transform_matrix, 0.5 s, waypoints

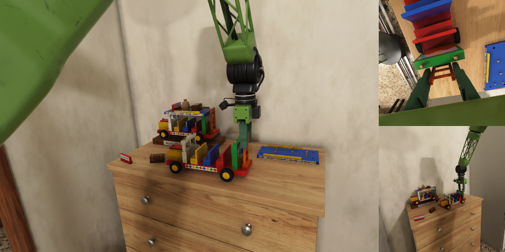R 857 -31 113, 0 0 -100, 100 6 0, 47. Base. Camera 148 -239 391, 83 49 -27, 49 -87 -8
matrix: -0.057 0.998 0.003 0.857 0.998 0.057 -0.003 -0.031 -0.003 0.003 -1.000 0.113; gripper: 0.047
base: 0.000 0.000 0.000

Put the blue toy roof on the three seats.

matrix: -0.057 0.998 0.005 0.858 0.998 0.057 -0.003 -0.030 -0.003 0.005 -1.000 0.127; gripper: 0.053
